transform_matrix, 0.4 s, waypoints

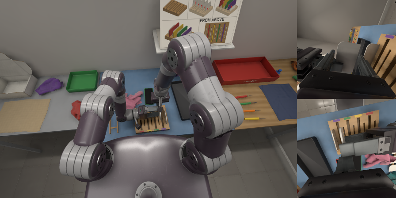R 368 -84 962, 1 0 -100, -7 100 0, 3. L 334 -82 944, 7 -100 0, 1 0 -100, 72. Base. Head -3 60. Camera 9 -3 1672, 49 -3 -87, -5 -100 0
right matrix: -0.998 -0.067 0.013 0.368 -0.067 0.998 -0.001 -0.084 -0.013 -0.002 -1.000 0.962; gripper: 0.003
left matrix: -0.998 0.008 0.069 0.334 -0.069 -0.001 -0.998 -0.082 -0.008 -1.000 0.001 0.944; gripper: 0.072
base: 0.000 0.000 0.000
head: -0.051 1.051

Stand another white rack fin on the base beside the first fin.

right gripper: 0.000
left matrix: -0.998 0.006 0.070 0.334 -0.070 -0.004 -0.998 -0.072 -0.006 -1.000 0.004 0.943
head: -0.053 1.048
